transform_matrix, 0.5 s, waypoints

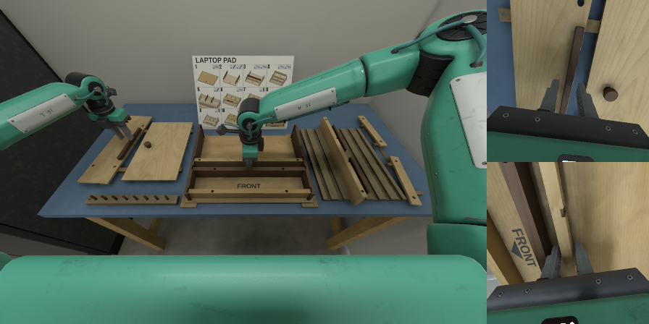R 502 -20 29, -1 0 -100, 100 0 -1, 24. L 620 480 49, 0 0 -100, -7 -100 0, 29. Base. Head 0 52. Camera 131 2 505, 62 0 -79, 0 -100 0
right matrix: 0.000 1.000 -0.005 0.502 1.000 0.000 0.000 -0.020 0.000 -0.005 -1.000 0.029; gripper: 0.024
left matrix: 0.998 -0.066 0.000 0.620 -0.066 -0.998 0.000 0.480 0.000 0.000 -1.000 0.049; gripper: 0.029
base: 0.000 0.000 0.000
head: -0.001 0.901

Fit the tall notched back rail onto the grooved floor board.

right matrix: -0.160 0.987 -0.006 0.506 0.987 0.160 -0.002 -0.054 -0.001 -0.006 -1.000 0.072; gripper: 0.027
